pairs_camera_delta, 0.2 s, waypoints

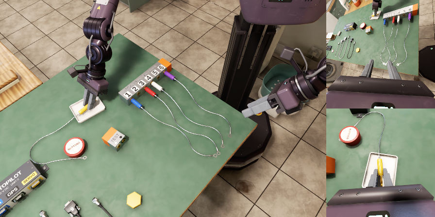R -279 -15 909, -32 82 48, -76 -53 39, 14. L 230 2 644, -66 38 65, 55 -35 76, 40. Camera 757, -4 -55 -83

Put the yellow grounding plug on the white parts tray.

R: position x=+0 y=+0 z=-1 rotation rx=+0.0 ry=-0.5 rz=-0.6 grip=+24 | L: position x=+0 y=+0 z=+0 rotation rx=+0.0 ry=+0.1 rz=-0.1
